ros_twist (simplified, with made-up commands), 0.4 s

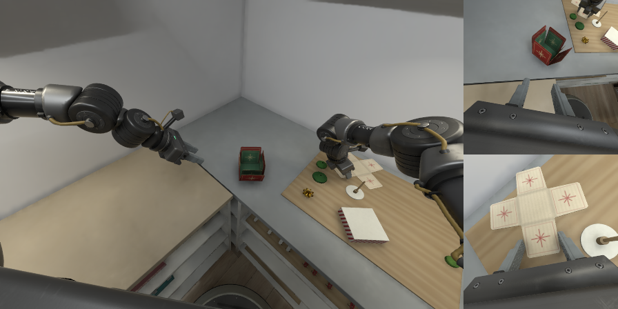R 673 -398 822, 22 -55 -81, -93 -37 0, 67. L 506 184 999, 38 -52 -77, -80 -60 0, 44. Base. Camera 129 12 1422, 68 10 -73, 14 -99 0

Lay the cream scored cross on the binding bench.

right_twist: {linear: {x: -0.002, y: 0.001, z: 0.025}, angular: {x: 0.00, y: 0.00, z: 0.02}}
right_gripper: {position: 0.056}
left_twist: {linear: {x: 0.000, y: 0.000, z: 0.000}, angular: {x: 0.00, y: 0.00, z: 0.00}}
left_gripper: {position: 0.044}
cmd_vel: {linear: {x: 0.000, y: 0.000}, angular: {z: 0.000}}
